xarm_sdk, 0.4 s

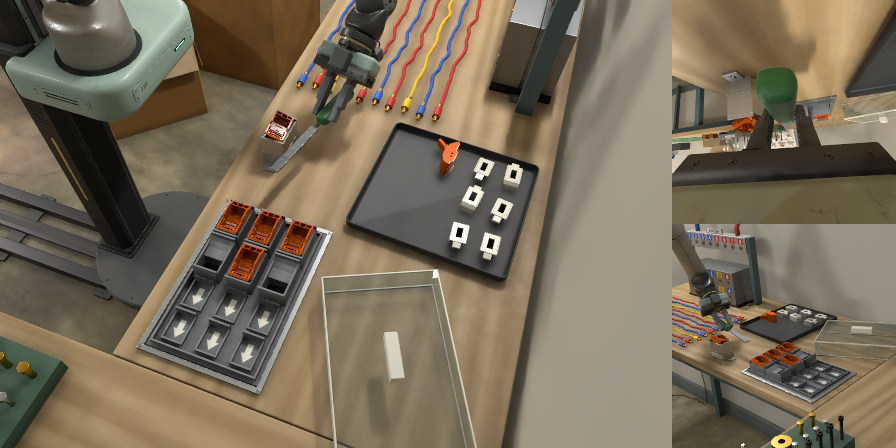R 501 32 78, -15 -75 -65, 97 -22 3, 26. Base. Camera 774 -690 814, -19 54 -82, 94 35 2
arm.set_servo_cartesian([501.2, 31.6, 77.7, 177.0, 49.6, 74.8])
arm.set_gripper_position(197)
base.move(0.0, 0.0, 0.0)

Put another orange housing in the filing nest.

arm.set_servo_cartesian([501.9, 46.9, 27.5, 180.0, 50.0, 100.3])
arm.set_gripper_position(151)
